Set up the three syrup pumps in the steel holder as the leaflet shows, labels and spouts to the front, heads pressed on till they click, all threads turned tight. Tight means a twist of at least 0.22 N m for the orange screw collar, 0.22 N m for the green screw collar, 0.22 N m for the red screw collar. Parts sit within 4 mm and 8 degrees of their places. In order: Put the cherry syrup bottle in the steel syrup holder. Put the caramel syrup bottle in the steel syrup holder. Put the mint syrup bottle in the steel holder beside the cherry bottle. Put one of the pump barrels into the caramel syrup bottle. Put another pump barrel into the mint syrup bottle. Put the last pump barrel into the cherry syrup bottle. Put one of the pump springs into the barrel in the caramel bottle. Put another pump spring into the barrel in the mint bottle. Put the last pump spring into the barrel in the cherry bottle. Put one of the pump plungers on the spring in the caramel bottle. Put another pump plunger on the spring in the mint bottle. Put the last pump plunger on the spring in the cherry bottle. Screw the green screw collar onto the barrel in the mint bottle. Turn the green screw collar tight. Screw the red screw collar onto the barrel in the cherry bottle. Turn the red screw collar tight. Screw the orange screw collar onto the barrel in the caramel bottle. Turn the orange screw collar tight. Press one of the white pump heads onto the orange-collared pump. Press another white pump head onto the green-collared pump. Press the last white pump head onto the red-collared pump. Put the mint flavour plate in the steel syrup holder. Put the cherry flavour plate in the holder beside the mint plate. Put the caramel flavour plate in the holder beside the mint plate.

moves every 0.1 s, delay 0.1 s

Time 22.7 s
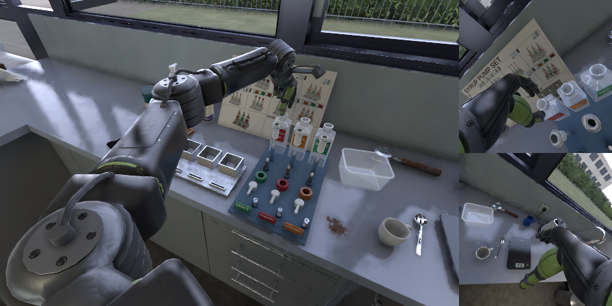C541 R625551303500600500574500567096t515488623i521606624m504606625r487607622l472604602e615542221 L548600420500600500454500411041t515481624i524425625m507425625r490460566l479461560e475556351 E548541

L500511498t500489500i500512500m500511500
L500504498t500491500i500505500m500509500
Lt500501500m499500500
Lt501488497i499507498m499504498r500500498l500500499
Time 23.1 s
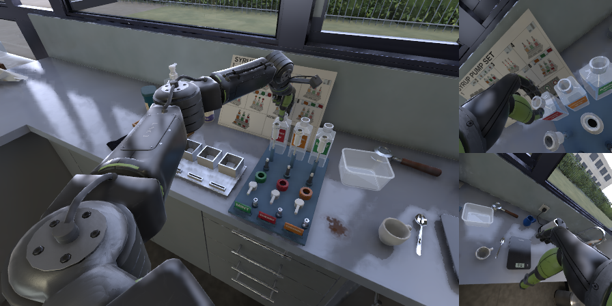C541 R625551303500600500574500567096t515488623i521606624m504606625r487607622l472604602e615542221 L548604420500600500454500411024t515473625i524435626m507435626r490460566l479461560e475557351 E548541

Lt503474491i498514496m499511495r500500497l501500497
L500498498t504465485i497518493m499516493
L499489498r500500497l501499497
L497479497t504469487r500500497l501500497e498488501
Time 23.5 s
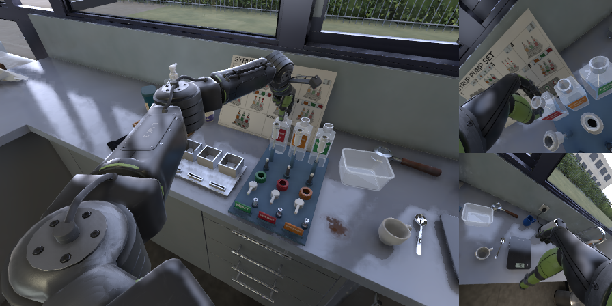C541 R625551303500600500574500567096t515488623i521606624m504606625r487607622l472604602e615542221 L548604420500600500454500411020t514471624i524435625m505436624r490460564l479461557e475557351 E548541

L486471496t503477492i498515495m501511496r500500497e486486500
L474470494t503478492m501510496r500500497l500500498
L460477493t503477492m500511496r500500497l500500498
L451484491t503478493i497514496m500511496l500500498
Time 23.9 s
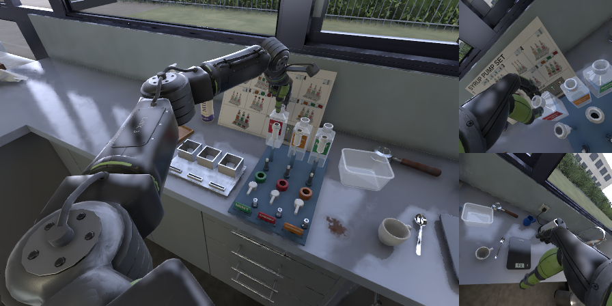C541 R625551303500600500574500567096t515488623i521606624m504606625r487607622l472604602e614542221 L540593418500600500454500411020t514471624i525435625m506436625r490460560l479461554e464552351 E548541

L446489488500500499500t504476491i497515495m500512495r500499498l500499498
L449491483t504473490i497516495
L453494473m499513495r499499498
L460497463m499512495r499499499l500499499
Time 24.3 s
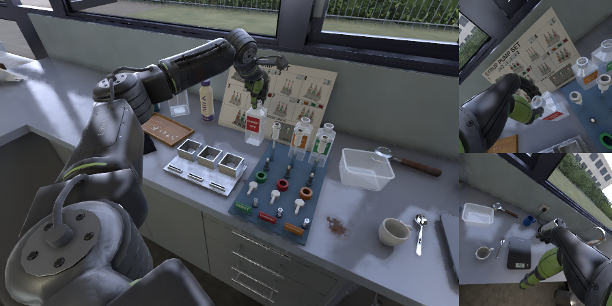C541 R625551303500600500574500567096t515488623i521606624m504606625r487607622l472604602e615542221 L519589413501600501454501411020t515471624i525436625m507436625r491459558l479460552e441553346 E548541

L467500456t504474491
L474502455r500498499l500499499
L482502463t503475491m499511495
L488501474
